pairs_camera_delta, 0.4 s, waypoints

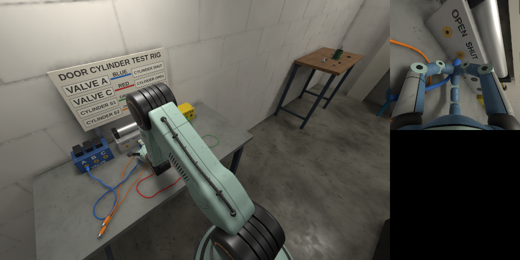R -298 91 877, -58 -24 78, 56 -81 17, 0, tips 0 -10 132, 3 1 132, -9 5 133. Base. Camera 704, 0 -73 -68

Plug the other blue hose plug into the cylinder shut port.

position x=-11 y=-9 z=+10 grip=+2 thumb thumb_x=+0 thumb_y=+12 thumb_z=-9 index index_x=-16 index_y=-8 index_z=-16 middle middle_x=+18 middle_y=-10 middle_z=-15 | base forward=+0 left=+0 turn_left=+0.0
